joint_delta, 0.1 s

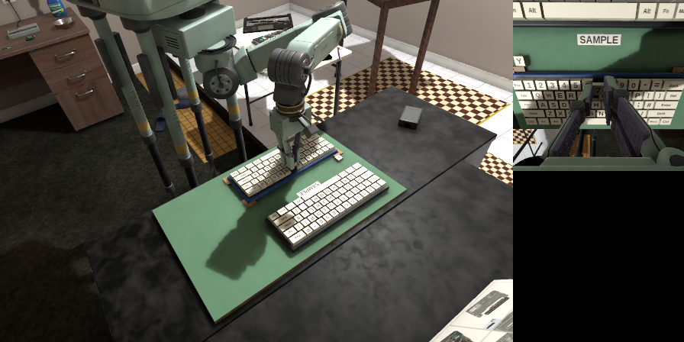R joints -47 108 71 122 65 95 -62, 580 -119 72, 0 0 -100, -29 -96 0, 15. Torso joints 590. Base. Camera 949 -620 635, -51 51 -69, 77 63 -10

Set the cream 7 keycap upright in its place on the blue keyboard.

R501497506504505496497495 B500500500
